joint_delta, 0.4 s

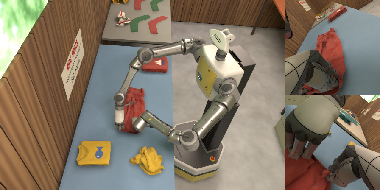R joints 89 22 -133 61 17 22 85, 723 22 41, 1 0 -100, 31 95 0, 0, tips 17 44 135, 26 55 136, 8 56 136, -11 51 132. L joints 61 42 -73 94 96 -49 -43, 611 66 38, 0 0 -100, 9 100 0, 0, tips 17 -43 135, 26 -57 136, 5 -54 134, -12 -52 131. Torso joints 743. Base. Camera 946 1076 1590, -22 -63 -74, -96 29 4

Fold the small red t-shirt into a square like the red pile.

R536562517580485492500500t507547472i492471485m497484491r500501500 L533510504557480485578501t507453472i493528485m500511494r500500500 B500500500
